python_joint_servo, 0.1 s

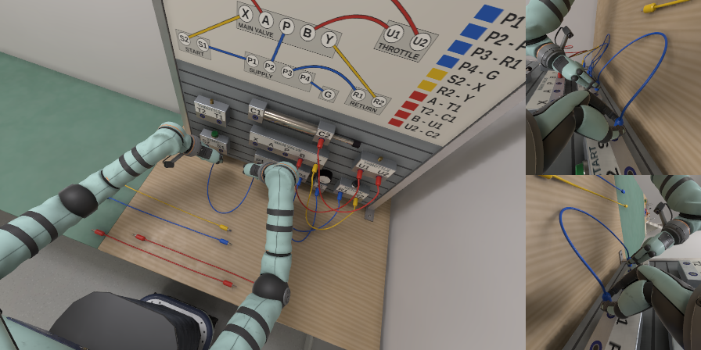R joints 60 28 -9 74 87 -93 -54, 680 -158 89, 55 -2 -83, -3 100 -4, 2, tips 13 29 104, 14 50 105, 6 38 53. L joints 71 15 -25 66 72 -80 -40, 678 -12 89, 54 5 -84, -1 100 5, 2, tips 12 -30 104, 13 -52 105, 6 -38 53. Torso joints 182. Base. Camera 262 -249 809, 50 8 -86, 33 -94 11
right.servo_j([1.056, 0.480, -0.154, 1.285, 1.522, -1.620, -0.934])
right.gripper.move(0.002)
right.move_thumb(0.013, 0.029, 0.104)
right.move_index(0.014, 0.050, 0.105)
right.move_middle(0.006, 0.038, 0.053)
left.servo_j([1.241, 0.255, -0.429, 1.156, 1.257, -1.389, -0.705])
left.gripper.move(0.002)
left.move_thumb(0.012, -0.030, 0.104)
left.move_index(0.013, -0.052, 0.105)
left.move_middle(0.006, -0.038, 0.053)
torso.move(0.182)
base.move(0.000, 0.000, 0.000)

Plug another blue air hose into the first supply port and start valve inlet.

right.servo_j([1.071, 0.475, -0.154, 1.255, 1.516, -1.611, -0.953])
right.gripper.move(0.000)
right.move_thumb(0.014, 0.038, 0.102)
right.move_index(0.015, 0.042, 0.103)
right.move_middle(0.005, 0.038, 0.053)
left.servo_j([1.255, 0.249, -0.425, 1.122, 1.258, -1.375, -0.728])
left.gripper.move(0.000)
left.move_thumb(0.013, -0.038, 0.102)
left.move_index(0.014, -0.044, 0.102)
